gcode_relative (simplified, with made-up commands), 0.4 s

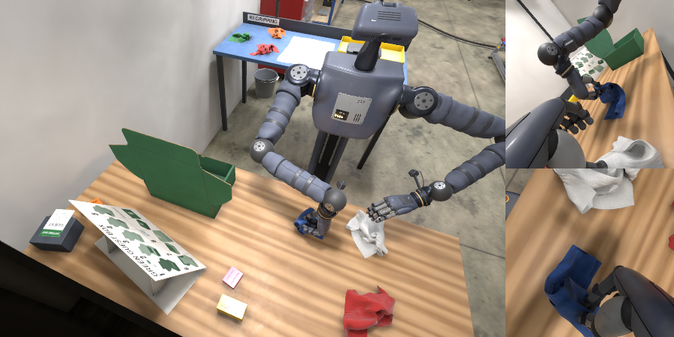R 475 -52 80, -18 -66 -73, 19 71 -68, 2, tips 17 35 125, 22 52 126, 7 51 126, -12 47 122, -27 49 110. L 381 196 117, 20 -38 -91, -42 80 -42, 56, tips 15 -12 124, 21 -83 125, 4 -83 125, -13 -83 122, -28 -84 109. Base. Camera 1003 -134 962, -62 -18 -76, -30 95 2

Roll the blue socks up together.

T1 G91 G1 X0.5 Y1.7 Z0.2 A-0.9 B0.2 C0.6 S0.0
